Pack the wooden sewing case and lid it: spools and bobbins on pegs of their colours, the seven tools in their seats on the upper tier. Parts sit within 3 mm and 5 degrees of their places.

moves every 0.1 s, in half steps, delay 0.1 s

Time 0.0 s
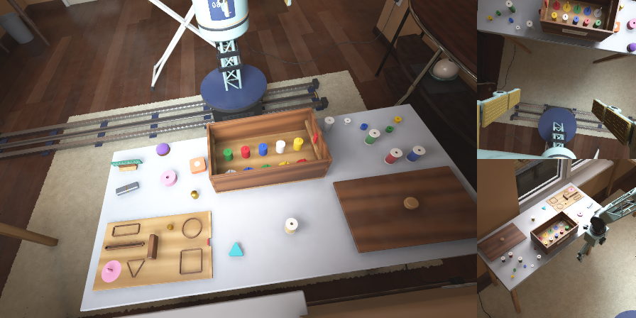C558 R510589442500600500401500486176e491406503

hold
R506502496
R513504487
R529508473
R546512456500500500490
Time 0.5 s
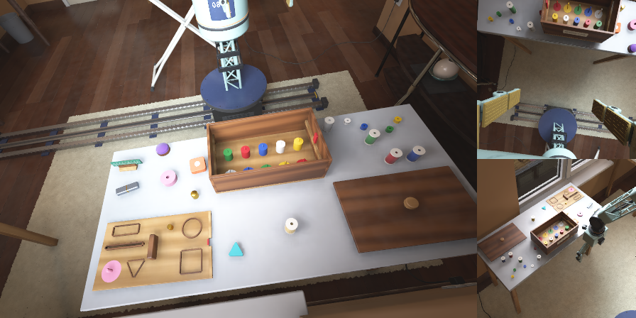C558 R514590438500600500401500486173e493407501

R563518439
R573524430500500500475
R578524424
R580524424498500498460
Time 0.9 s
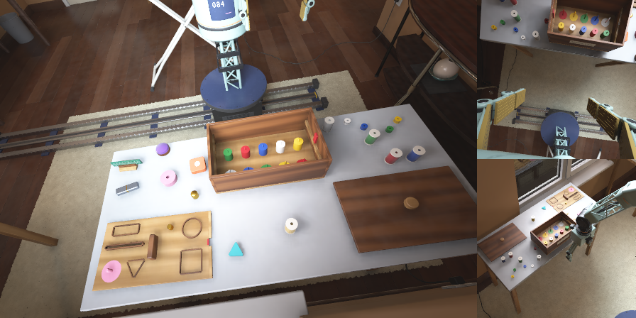C558 R527594426499600501401499486144e502416491

R580526424498500498467
R578528424496500498460
R578528424496500496462
R578528424496500496460
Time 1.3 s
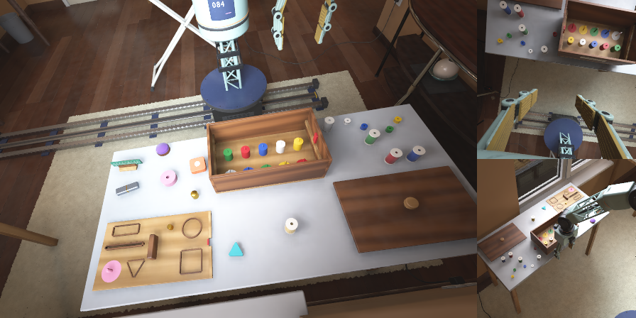C558 R545600408499600502401499487082e512427480

R580530422496500496466
R580532422496500496469
R578532424
R578534426
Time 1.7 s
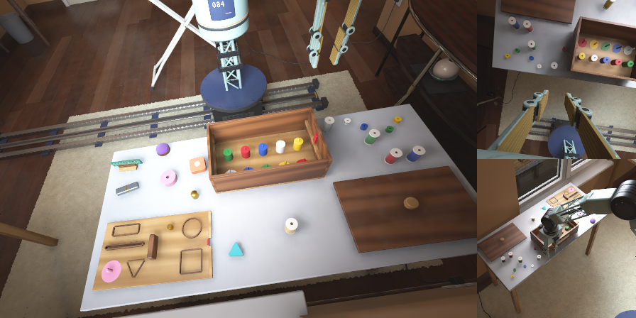C558 R559606395499600502401499487044e522441470

R578536426
R578538424
R576540424
R576544426496502498500
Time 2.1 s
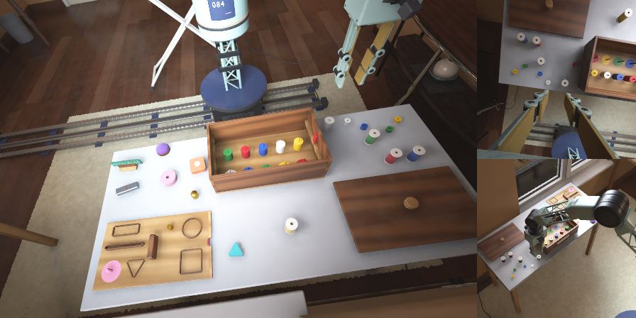C558 R575613379499600502401499487044e531458461

R573548428
R571556430
R559562441
R546562456
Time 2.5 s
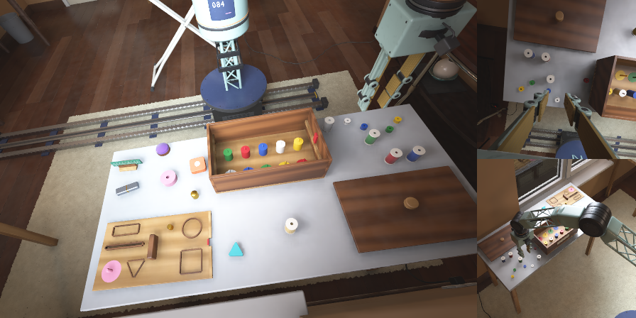C558 R589624366498600502401498488044e540480452

R527556475
R511542487
R502528496
R498516498496500496500
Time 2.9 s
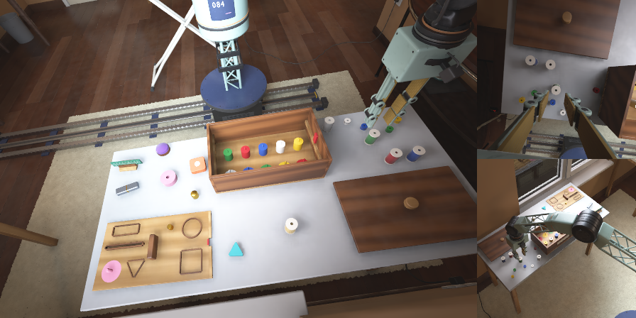C558 R593633363499600501401499488044e543489450

hold
R498504500
R500500500
hold
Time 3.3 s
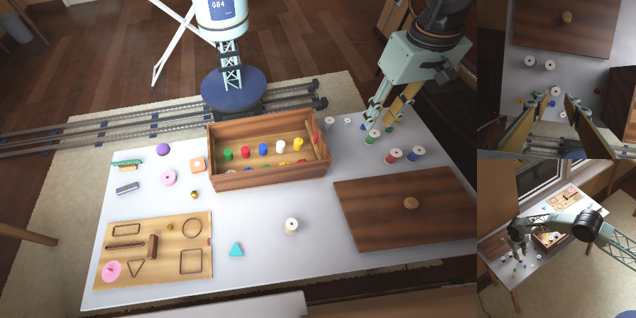C558 R593635363500600500401500488044e542488450

hold
hold
R502510496
R504520492
R505534490500502500500
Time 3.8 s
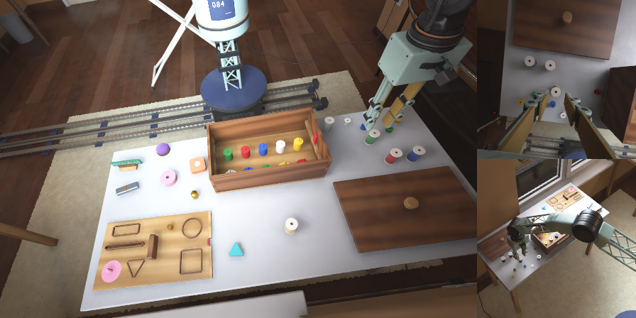C558 R593637361500600500401500488044e543490449

R506542492
R504542494
R500536498
R500524500
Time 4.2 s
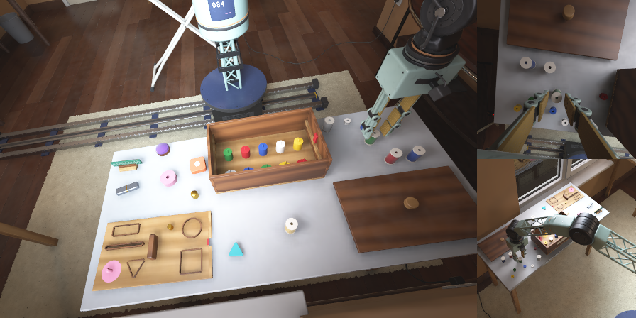C558 R594644361500600501401500488044e544497447

R500514498498500500479
R500506500
R500504500500500500500
hold
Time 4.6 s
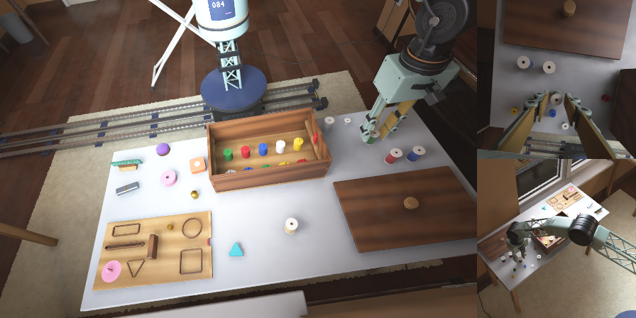C558 R594646360500600500401500489029e544498447

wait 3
R500500500500500500492
hold
hold
R500488500
R498472500
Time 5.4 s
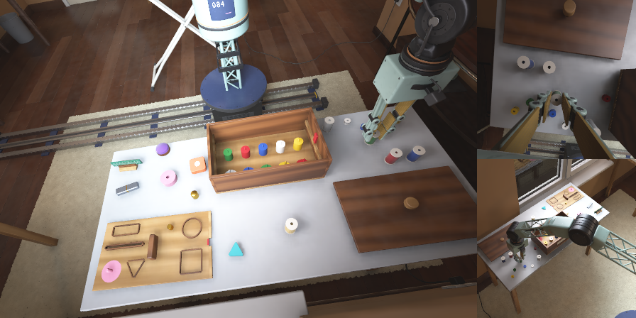C558 R594646360500600500401500489029e544498447

R486446497
R470430491
R445420485
R427422480
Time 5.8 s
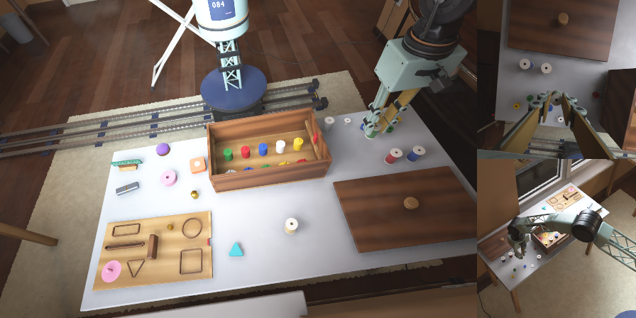C558 R588633359500600499401500488028e539487448

R411434474
R401444473
R394456471
R392460471
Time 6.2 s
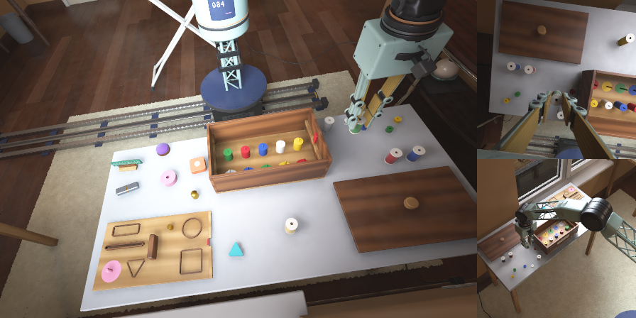C558 R565620353501600500401501488028e526476447

R390468469
R390476469
R388484467
R388490467
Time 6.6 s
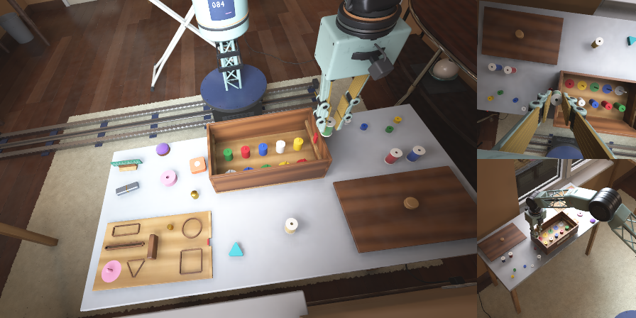C558 R542615346501600500401501488028e512472444

R386500468
R388510469
R392526471
R401540473
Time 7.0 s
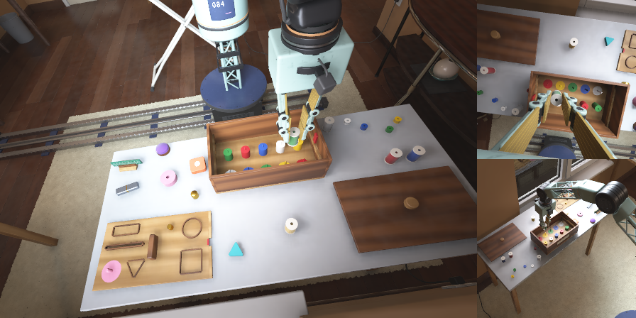C558 R520618340501600501401501488028e499473440

R423556478
R449562484
R478558493
R494542498
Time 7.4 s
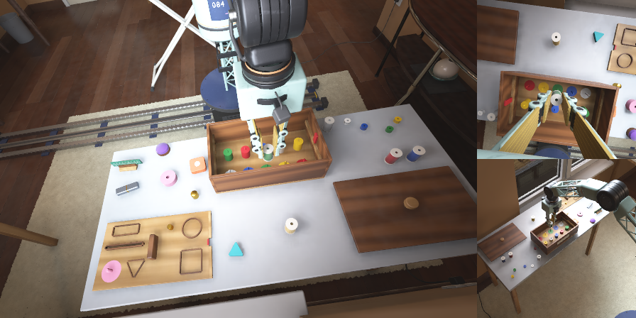C558 R510630337500600501401500488028e493481435

R500526500
R502514500
R500504500
R500500500
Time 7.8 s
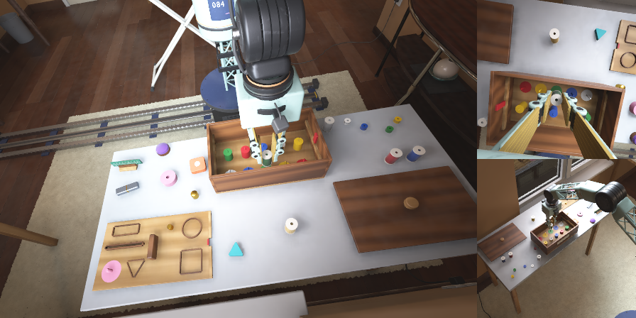C558 R511632337500600500401500488028e493482434

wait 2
R500504500
R500508500
R500512500
R500512500
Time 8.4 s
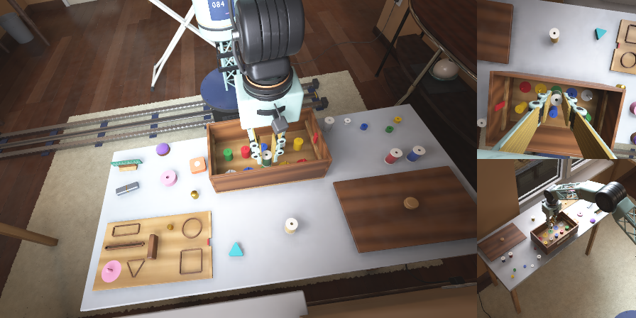C558 R511634337500600500401500489028e493483434

R500514500
R500516500
R500520500
R500522500
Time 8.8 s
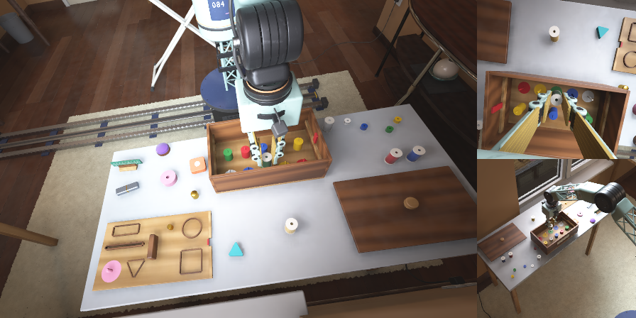C558 R511636337500600500401500489028e493485433

R500526502
R500526500
R500522500
R500518500
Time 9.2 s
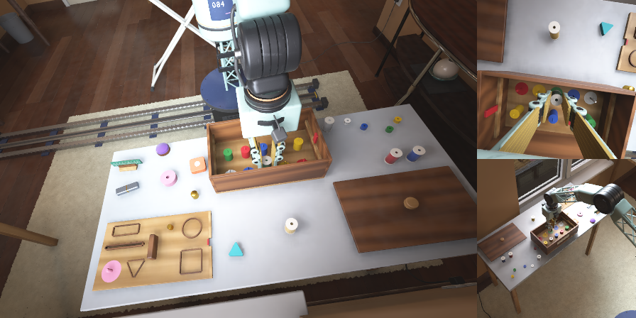C558 R511642337500600500401500489028e494489431

R500512500
R500508500
hold
hold
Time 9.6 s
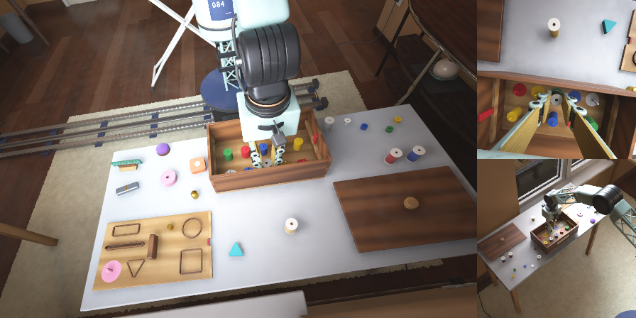C558 R511644337500600500401500489028e494490431

R500500500500500500510
R500500500500500500505
hold
hold
hold
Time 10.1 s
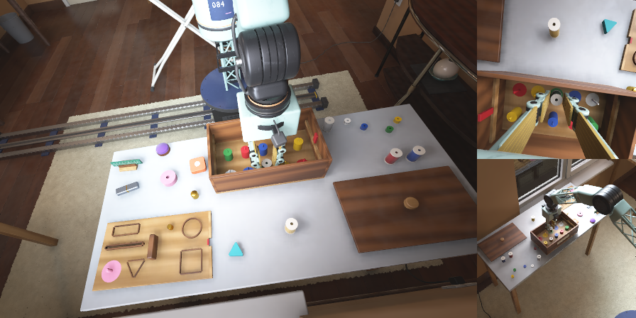C558 R511644337500600500401500489034e494490431

hold
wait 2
R500490500
R500476500
R502452500
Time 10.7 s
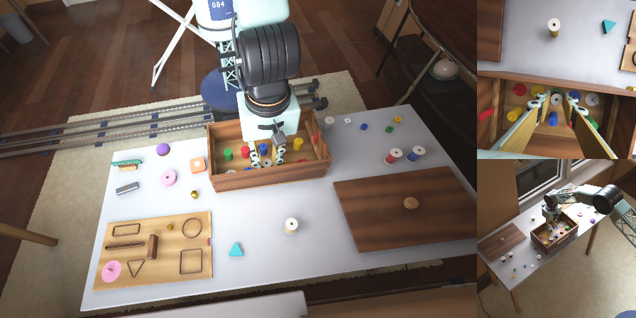C558 R511642337500600500401500489034e494488432

R508438500
R530432503500498500500
R556440505500496500500
R582454506498496500500
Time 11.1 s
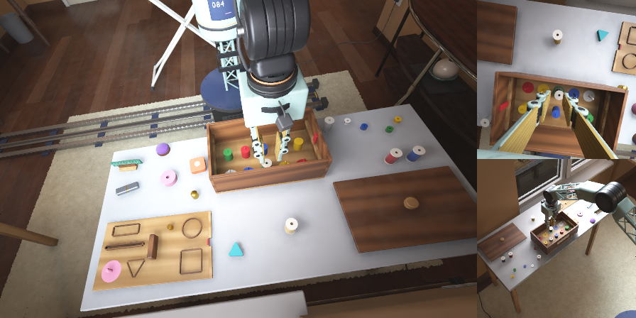C558 R516629338500600499401500487034e496480435

R598466507498494500503
R608478507498492500500
R611482509496490498506
R611488509496490498500
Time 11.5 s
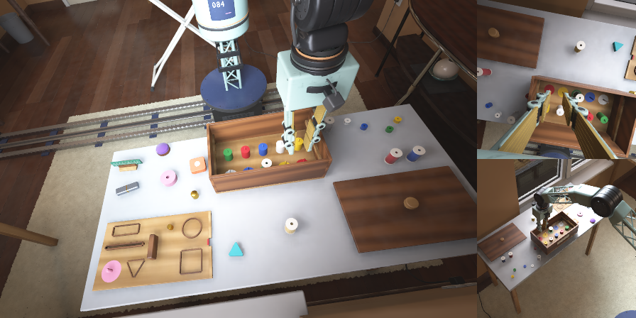C558 R538623339500600497402499482040e509479439

R611494509496490498503
R610500507498488498500
R611502509496488498500
R611504509496488496500
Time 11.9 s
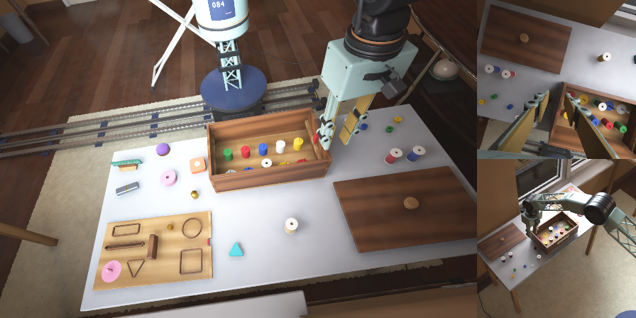C558 R563623341500600495404499473043e522482442

R611506509496490496500
R608510507496490496500
R609516509496490496500
R607522509496490496500
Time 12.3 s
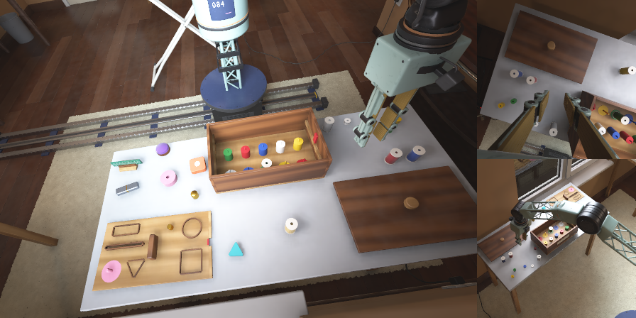C558 R583625343502600493405499467043e534490444

R602526507496492496500
R584534506
R562536505496498496500
R532536500496498496500
